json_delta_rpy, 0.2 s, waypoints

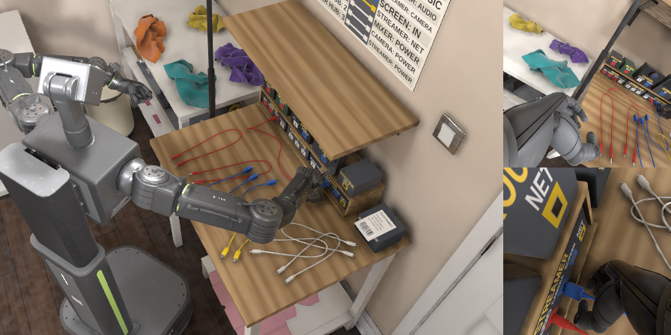R 551 -515 28, 77 32 -56, -33 -55 -77, 11, tips 14 23 90, 15 56 92, 5 36 63, -8 34 55, -18 33 50. L 429 125 188, -21 -86 -47, -92 1 40, 10, tips 15 -23 91, 15 -56 92, 6 -36 62, -8 -34 55, -18 -32 50. Base. Camera -452 -800 1395, 54 30 -78, 53 -85 4

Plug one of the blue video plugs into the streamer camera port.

{"right": {"position": {"x": 2.0, "y": 0.6, "z": -1.1}, "rotation": {"roll": -0.1, "pitch": 0.0, "yaw": -0.1}, "thumb": {"thumb_x": 0.0, "thumb_y": 0.8, "thumb_z": -0.7}, "index": {"index_x": 0.0, "index_y": -0.1, "index_z": 0.0}, "middle": {"middle_x": 0.0, "middle_y": 0.0, "middle_z": 0.1}, "ring": {"ring_x": 0.0, "ring_y": 0.0, "ring_z": -0.6}, "little": {"little_x": 0.2, "little_y": 0.0, "little_z": 0.0}}, "left": {"position": {"x": -0.3, "y": 0.1, "z": 0.1}, "rotation": {"roll": -0.1, "pitch": 0.0, "yaw": 0.0}, "thumb": {"thumb_x": 0.7, "thumb_y": 0.4, "thumb_z": 0.2}, "middle": {"middle_x": 0.0, "middle_y": -0.1, "middle_z": -0.6}, "ring": {"ring_x": 0.0, "ring_y": 0.0, "ring_z": 0.2}, "little": {"little_x": 0.2, "little_y": 0.0, "little_z": 0.0}}, "base": {"forward": 0.1, "left": 0.0, "turn_left": 0.0}}
